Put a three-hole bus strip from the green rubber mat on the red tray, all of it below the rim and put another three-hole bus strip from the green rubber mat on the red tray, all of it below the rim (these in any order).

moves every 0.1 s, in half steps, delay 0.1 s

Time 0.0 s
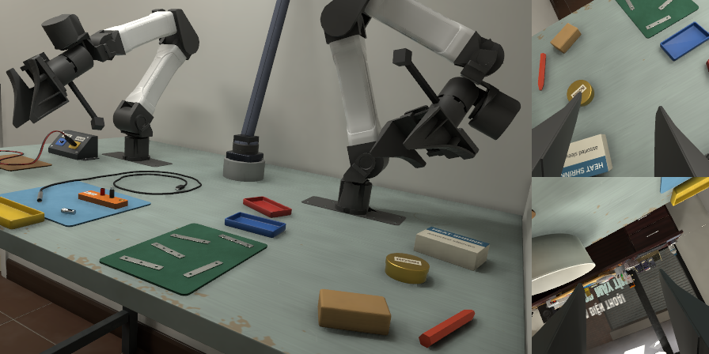C512 R380525467457550425577477441075 L545514413442563448457530585075

hold
L502506496494512489500
L507514489483528473497
L502518483473550460500
L494520474462570454500
L486520467455584452500
L475522463453596453495
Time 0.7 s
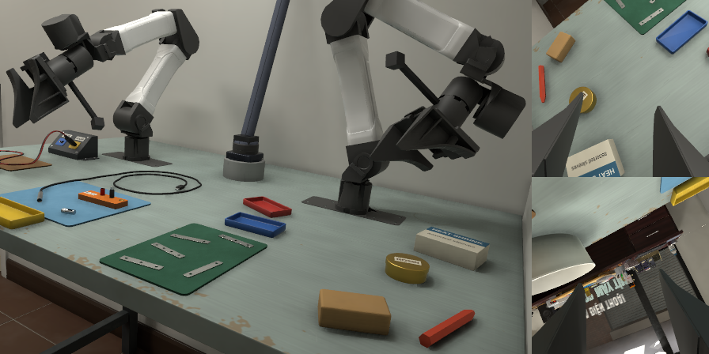C512 R380525467457550425577477441075 L543516412440566454475539589072

L465524461450602455500
L461524459444606458500
L459526459441606460500
L457528457440606464495
L453530456438606468500
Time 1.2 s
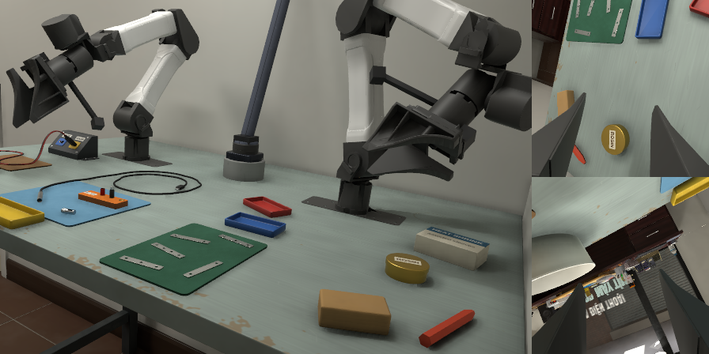C512 R380525467457550425577477441075 L534519407432569476536560572067

L451532453437606474497
L447534451434606479500
L445534449431608482497
L441534447429606486500
L436534444427608490496
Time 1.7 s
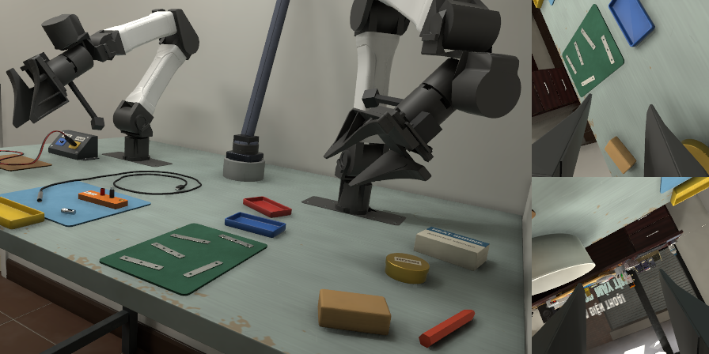C512 R380525467457550425577477441075 L523523402431572497571569514056

L431536438427608496500
L427538436426606498496
L421538433424606503500
L413538432424604505496
L405538428422606509500
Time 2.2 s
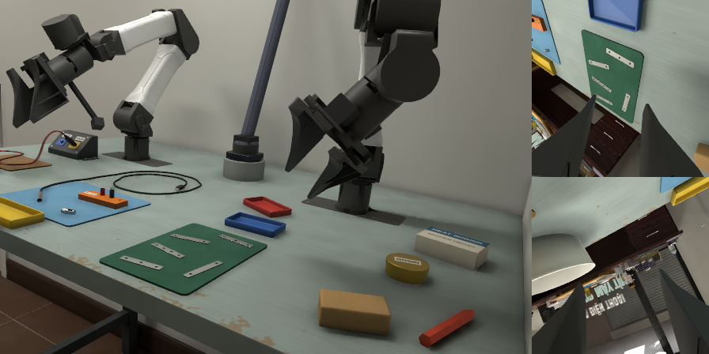C512 R380525467457550425577477441075 L509527395434574512558561446048

L398540423419604512495
L390542420417604516500
L383544418417604519494
L375544417418598520500
L367546420424590521497
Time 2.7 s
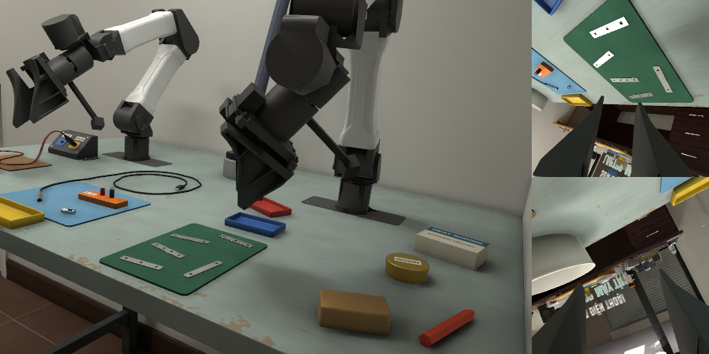C512 R380525467457550425577477441075 L490533386437575521508533406033

L372548429437574518500
L382552439452556514500
L406554448466538510500
L430554459480522504500
L453546468
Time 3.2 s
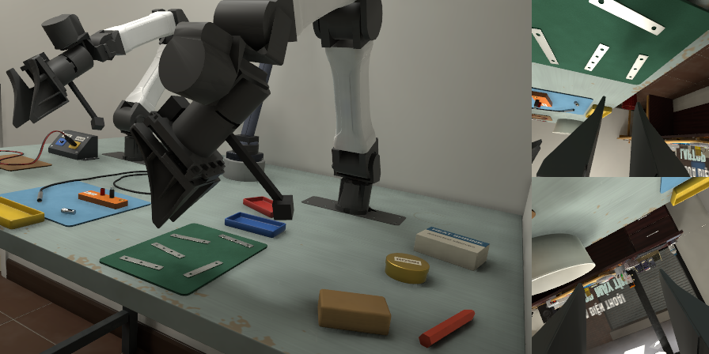C512 R380525467457550425577477441075 L468540377438575525466502406030

hold
hold
hold
L486510483
L481516490498502501500
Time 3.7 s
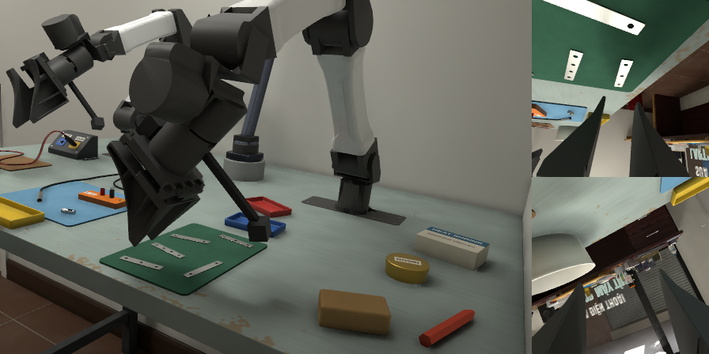C512 R380525467457550425577477441075 L464545375439575525462500407030

L478522495505500503500
L475532498511498504500
L473540502513498503500
L473540504514498504500
L473536504513500503500
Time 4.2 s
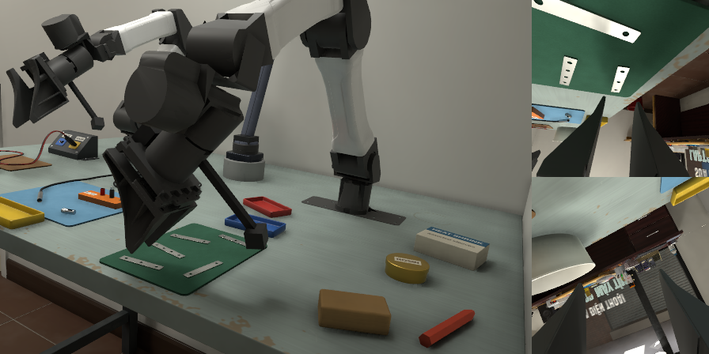C512 R380525467457550425577477441075 L463547375439575527463503407030

L473528502
L472522500508500504500
hold
hold
hold
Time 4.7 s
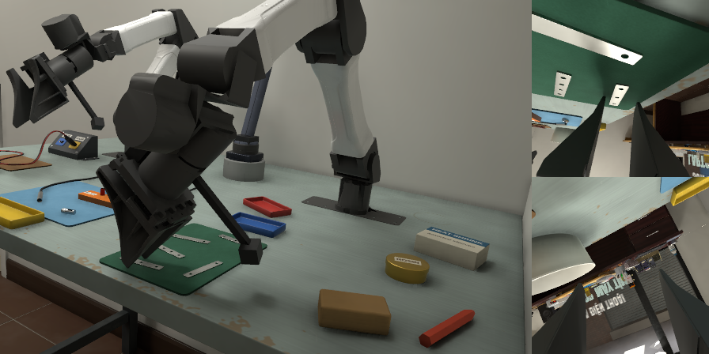C512 R380525467457550425577477441075 L462551375439574529463507407030

hold
L481522505
L481526505
L481528505
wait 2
L481528505504502505495
hold
L481528502504502505495
hold
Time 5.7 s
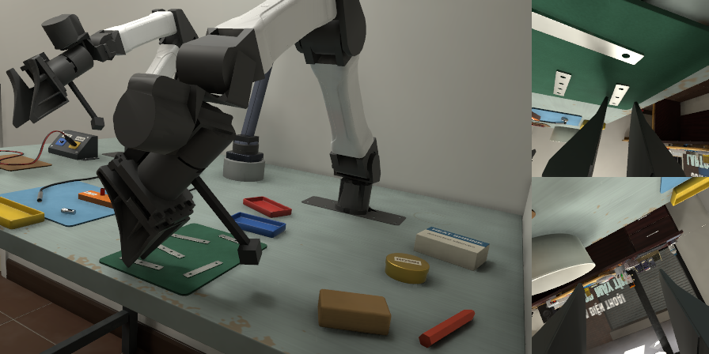C512 R380525467457550425577477441075 L462551375439574529464507407025

L481528502504502505495
hold
L483528501503502503495
hold
L483528501503502503497
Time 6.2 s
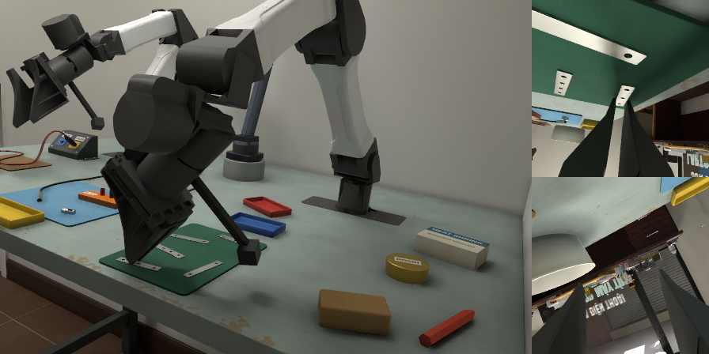C512 R380525467457550425577477441075 L462551375439573530464508407011

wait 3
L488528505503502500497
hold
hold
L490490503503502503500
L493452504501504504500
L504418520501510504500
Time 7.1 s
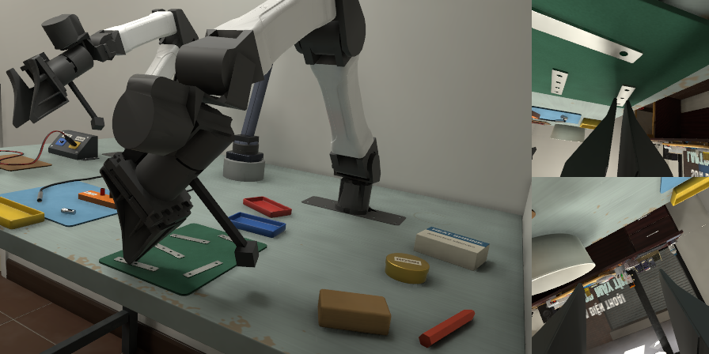C512 R380525467457550425577477441075 L461551375438573530464507407009

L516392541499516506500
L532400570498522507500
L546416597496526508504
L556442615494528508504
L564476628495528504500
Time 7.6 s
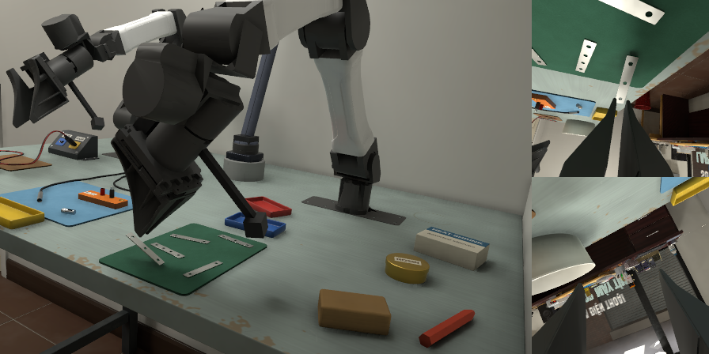C512 R380525467457550425577477441075 L464541380439573532458506409010

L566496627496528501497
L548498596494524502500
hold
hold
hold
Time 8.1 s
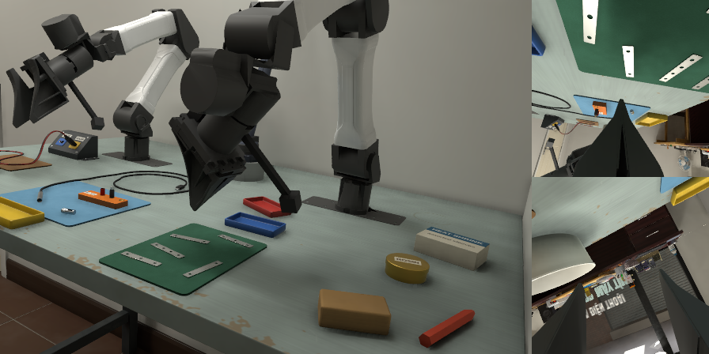C512 R380525467457550425577477441075 L476540400445573540448507415000

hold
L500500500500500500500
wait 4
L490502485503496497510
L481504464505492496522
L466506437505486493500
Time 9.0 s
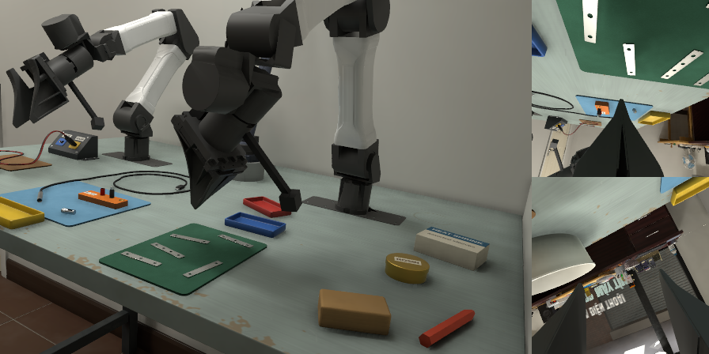C512 R380525467457550425577477441075 L476540400445573540447506416002

L453510414504482492508
L450522404504480492500
L454534406504480492500
L464546416502482493500
L476552429501486494500
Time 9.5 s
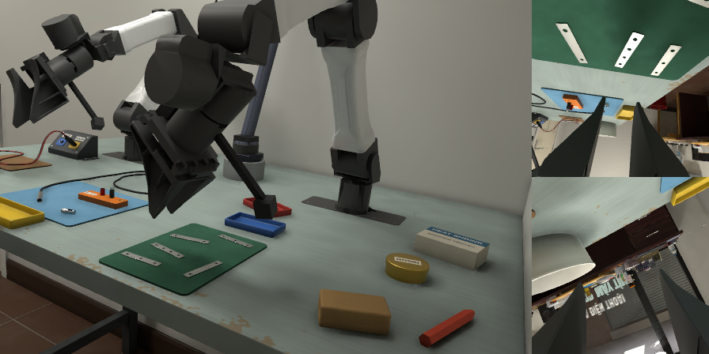C512 R380525467457550425577477441075 L466540386442573536452505412030

L487544449
R500500500
hold
hold
L498526481497496500500
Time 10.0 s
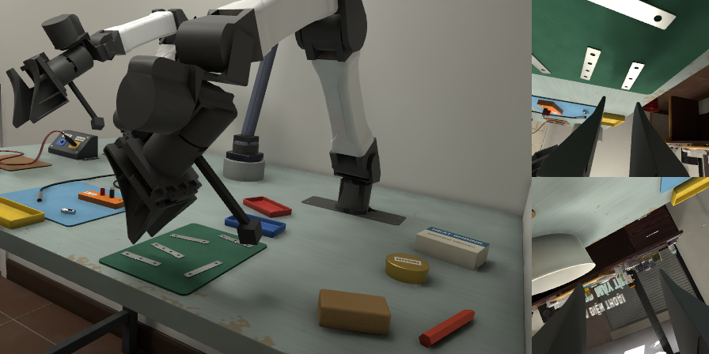C512 R380525467457550425577477441075 L463545380442573535456507411030

L500542487499498498500
L501554489503498497500
L506564495
L510568500508498494500
L513560500
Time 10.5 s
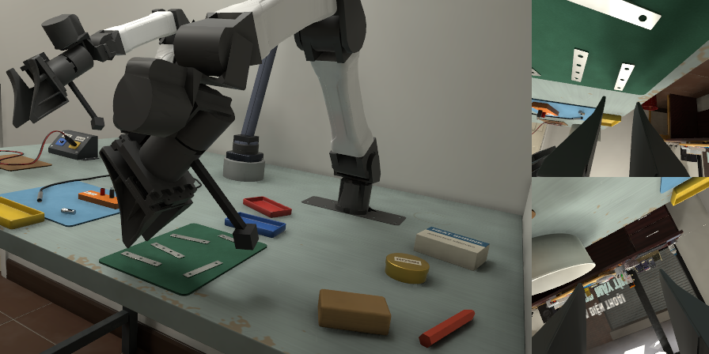C512 R380525467457550425577477441075 L462547378441573534456506411030

L510546497506498495500
L509536495
hold
L509532495
L509532495503498497495
hold
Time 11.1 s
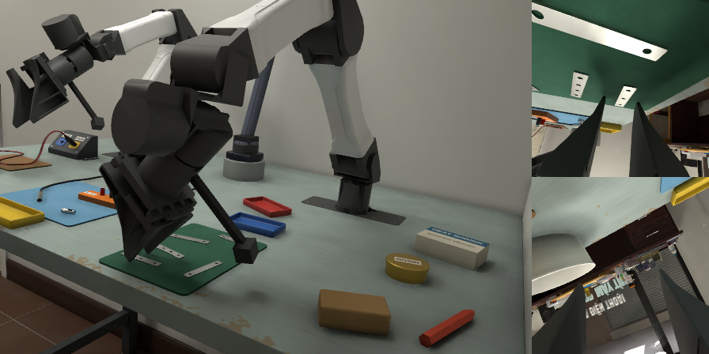C512 R380525467457550425577477441075 L462551379442573536456508411030

L508532494503498497495
hold
L508532494503498497495
hold
L508532494503498497495
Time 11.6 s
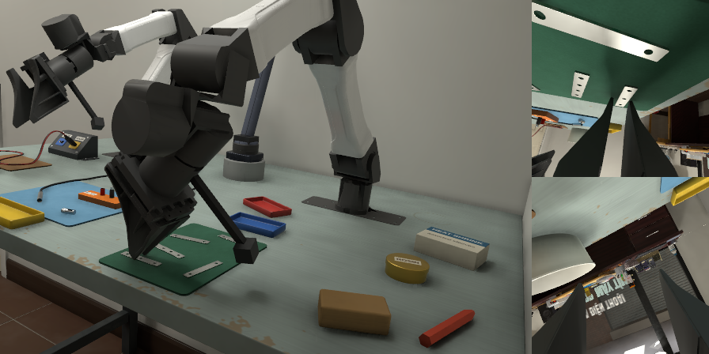C512 R380525467457550425577477441075 L462551379442573536456508411015

hold
L509532495503498497497
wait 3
L506490498502500499497
L505452503500502500500
L515422524501506502500
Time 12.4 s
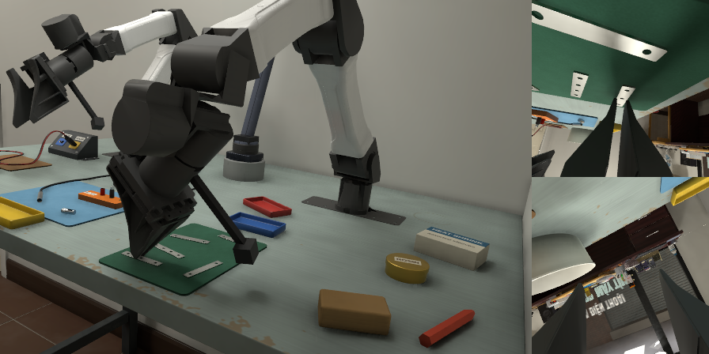C512 R380525467457550425577477441075 L462551379441573536456508411009

L527398548501512504500
L541400575498518507500
L552414597492524509500
L564444616491526508500
L569478625493526504500
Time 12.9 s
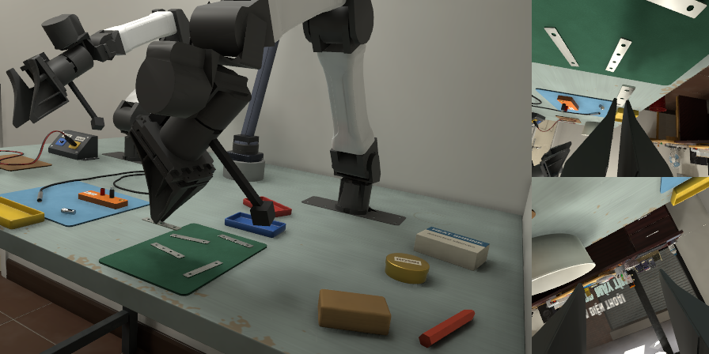C512 R380525467457550425577477441075 L468540387443573538450507413009

L569494627493528501500
L566496622488528502500
L567494616487528503500
L569492612485526504500
L572494616488526502500
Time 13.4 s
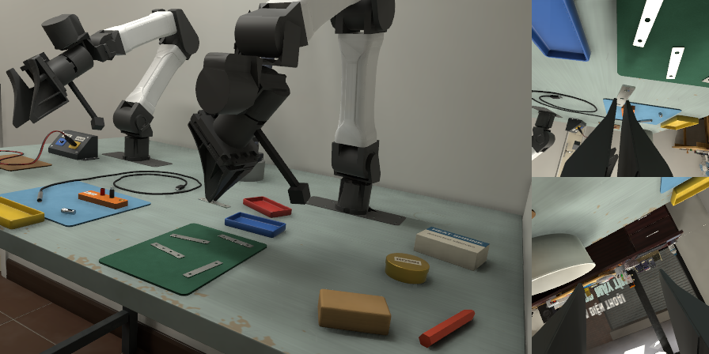C512 R380525467457550425577477441075 L483539412450573546439509421009

L578498623492526499500
L584500628495526497500
L588502632498526494500
L582512619496524495500
L568524599495524497500
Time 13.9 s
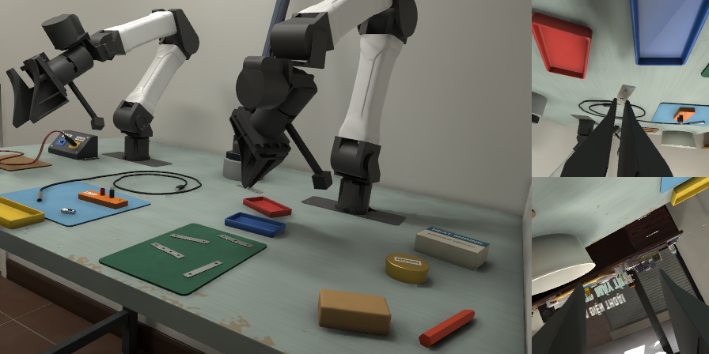C512 R380525467457550425577477441075 L496539434455574550429505430009

L550534570494520499500
L534538545493518501500
L518532522
hold
hold
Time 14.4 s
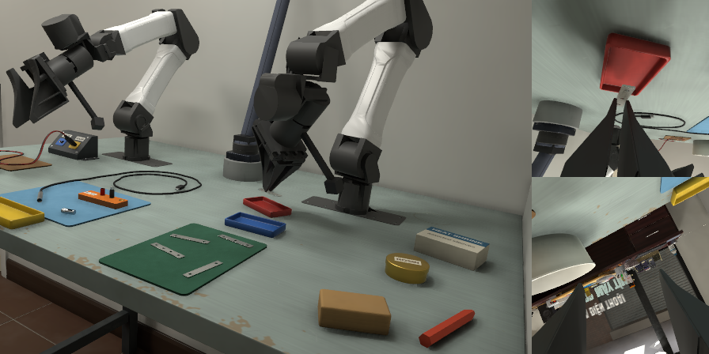C512 R380525467457550425577477441075 L504543447461574555423507436009

hold
L498518494
L496528495
L500536500
L504540502496506498500
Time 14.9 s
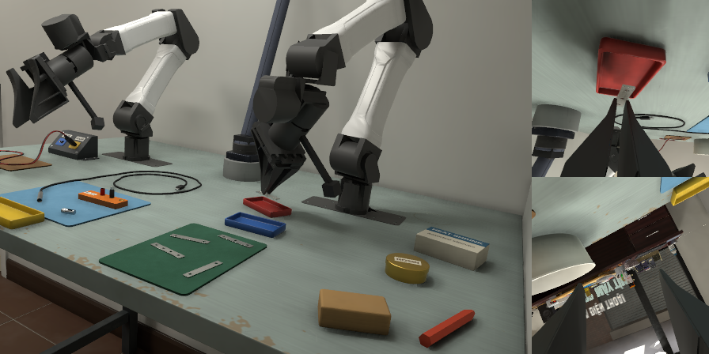C512 R380525467457550425577477441075 L503545446460574554422504437009

L508538504
L509536505499506496500
L512532505499506496500
L512530508501506494500
L511524507
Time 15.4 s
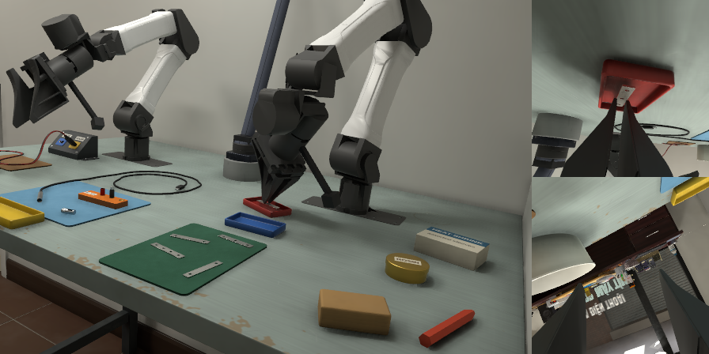C512 R380525467457550425577477441075 L504549447462574555422506438009

hold
hold
L507514502497504497505
hold
hold
